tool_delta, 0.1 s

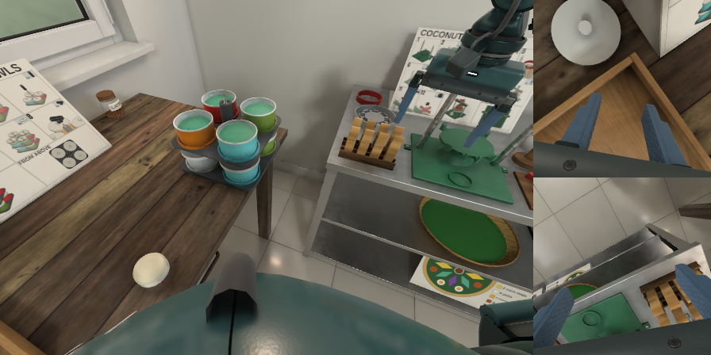R 315 240 348, 0 100 0, -78 0 62, 110. L -735 369 105, -11 94 33, 95 0 32, 45. Base. Camera 487, 0 74 67, 100 0 0

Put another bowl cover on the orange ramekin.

R500500500 L512451511511504472500 B500500500
